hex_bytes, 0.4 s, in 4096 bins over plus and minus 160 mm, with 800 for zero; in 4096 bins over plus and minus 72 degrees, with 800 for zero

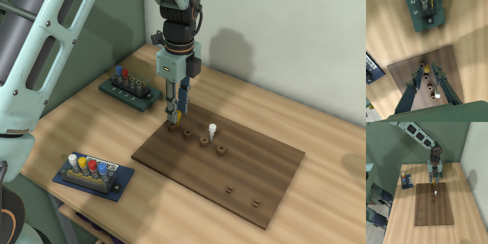R 4 606 678, 0 100 -1, 57 1 82, 32. Base. Camera 676, 2 69 72, 100 -3 0

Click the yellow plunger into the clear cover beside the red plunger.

800800800800800800FF8800800800
